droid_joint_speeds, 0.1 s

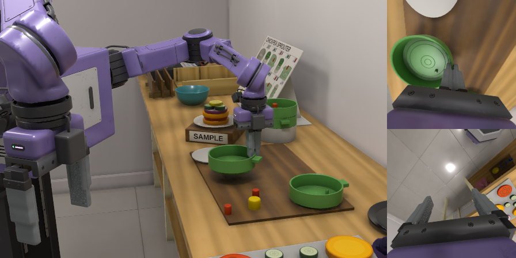R joints 150 0 -46 83 49 -91 -20, 468 -502 248, 0 0 -100, 0 100 0, 94. L joints 106 53 73 103 -51 -101 25, 507 233 74, 0 0 -100, 81 59 0, 4. Torso joints 675. Base. Camera 867 -954 543, -39 87 -31, 92 40 -3

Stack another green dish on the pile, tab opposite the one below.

[-0.01, 0.01, 0.00, -0.01, 0.00, 0.00, 0.00, 0.00, 0.17, 0.35, 0.06, -0.24, 0.23, -0.40, -1.04, 1.00, 0.000, 0.000, 0.000, 0.00]
